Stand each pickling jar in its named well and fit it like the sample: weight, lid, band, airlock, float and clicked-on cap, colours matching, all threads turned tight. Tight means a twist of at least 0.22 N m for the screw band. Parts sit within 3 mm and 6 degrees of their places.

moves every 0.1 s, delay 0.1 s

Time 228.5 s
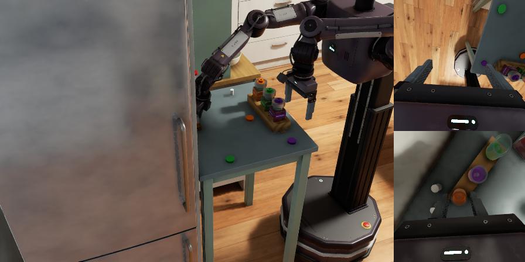C537 R491787651479597512548500588044e557691690 L582719569500600500457500590110e657639561

hold
R502499501500500500460
R502499501500500500460
R502499502500500500460
hold
hold
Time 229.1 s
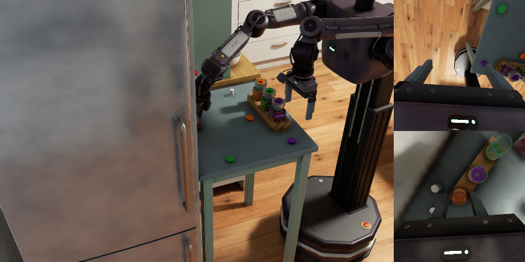C537 R491787651479597512548500588038e557691690 L581719569500600500457500590110e657639561

R502499501500500500469
R502497501
R502489502
R502481502
R506480504500501500500
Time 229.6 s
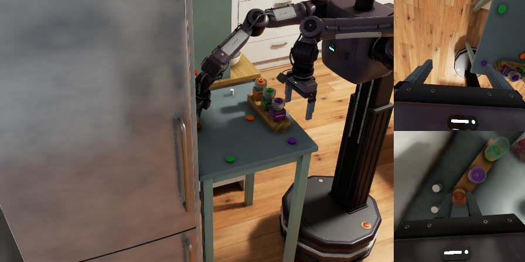C537 R490784651479597512548500588028e557690690 L581719569500600500457500590110e657639561

R512483507500502500500
R525481516500506500500
R537476523500510500500
R545474528499514500500e498475543
R550475531500516500500e502473537
